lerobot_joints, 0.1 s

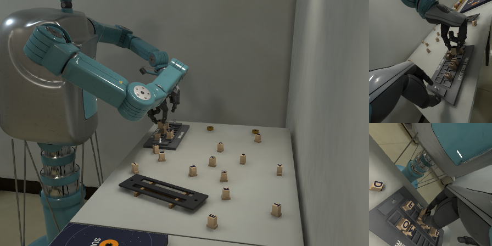R joints 63 4 -66 85 82 -96 -97, 383 55 80, 18 17 -97, -96 24 -14, 6, tips 15 31 124, 16 58 125, 7 44 64. L joints 71 71 -85 122 72 -39 10, 419 216 83, -9 -10 -99, -71 70 0, 19, tips 16 -23 124, 16 -71 126, 6 -44 74. Torso joints 267. Base. Camera 460 -1396 564, 1 95 -32, 100 -2 0
{"right_j1.pos": 63.3, "right_j2.pos": 4.1, "right_j3.pos": -66.2, "right_j4.pos": 84.8, "right_j5.pos": 82.1, "right_j6.pos": -95.9, "right_j7.pos": -97.3, "right_grip.pos": 6, "right_thumb_x.pos": 15.3, "right_thumb_y.pos": 30.6, "right_thumb_z.pos": 123.8, "right_index_x.pos": 15.8, "right_index_y.pos": 58.3, "right_index_z.pos": 125.4, "right_middle_x.pos": 6.7, "right_middle_y.pos": 44.3, "right_middle_z.pos": 63.6, "left_j1.pos": 70.8, "left_j2.pos": 71.0, "left_j3.pos": -85.1, "left_j4.pos": 121.9, "left_j5.pos": 71.9, "left_j6.pos": -38.6, "left_j7.pos": 10.0, "left_grip.pos": 20, "left_thumb_x.pos": 15.6, "left_thumb_y.pos": -23.3, "left_thumb_z.pos": 124.4, "left_index_x.pos": 15.6, "left_index_y.pos": -70.6, "left_index_z.pos": 125.7, "left_middle_x.pos": 6.1, "left_middle_y.pos": -43.7, "left_middle_z.pos": 74.1, "t1.pos": 267.4, "forward.pos": 0.0, "left.pos": 0.0, "turn_left.pos": 0.0}

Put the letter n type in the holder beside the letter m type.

{"right_j1.pos": 61.7, "right_j2.pos": 4.0, "right_j3.pos": -67.1, "right_j4.pos": 83.4, "right_j5.pos": 80.4, "right_j6.pos": -93.8, "right_j7.pos": -97.9, "right_grip.pos": 0, "right_thumb_x.pos": 17.0, "right_thumb_y.pos": 43.9, "right_thumb_z.pos": 120.0, "right_index_x.pos": 17.8, "right_index_y.pos": 45.9, "right_index_z.pos": 121.2, "right_middle_x.pos": 6.6, "right_middle_y.pos": 44.2, "right_middle_z.pos": 63.4, "left_j1.pos": 70.9, "left_j2.pos": 71.0, "left_j3.pos": -85.1, "left_j4.pos": 121.9, "left_j5.pos": 71.9, "left_j6.pos": -38.7, "left_j7.pos": 10.0, "left_grip.pos": 20, "left_thumb_x.pos": 15.5, "left_thumb_y.pos": -23.4, "left_thumb_z.pos": 124.4, "left_index_x.pos": 15.5, "left_index_y.pos": -70.4, "left_index_z.pos": 125.6, "left_middle_x.pos": 6.0, "left_middle_y.pos": -43.9, "left_middle_z.pos": 74.3, "t1.pos": 267.4, "forward.pos": 0.1, "left.pos": 0.0, "turn_left.pos": 0.0}
